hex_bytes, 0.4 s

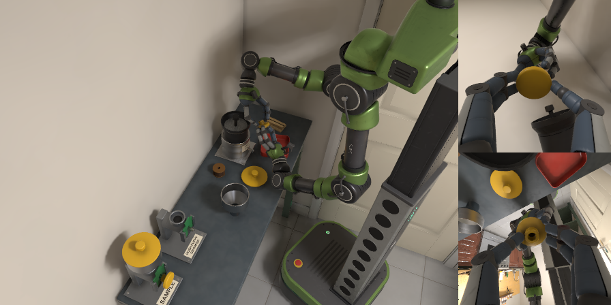R 122 1103 1151, 44 83 -36, 72 -9 69, 34, tips 0 -26 145, 12 25 146, -12 25 147. L 134 1130 1134, -46 -74 49, 35 36 87, 46, tips 0 32 144, 12 -32 147, -12 -31 146. Base. Camera 1376, 0 75 66, 100 1 0

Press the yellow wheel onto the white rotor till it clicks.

89A9835E184B94D78583B8007247FF8008E27FE8008D08017666848579037717B2C04800800800800800800800800800800800800
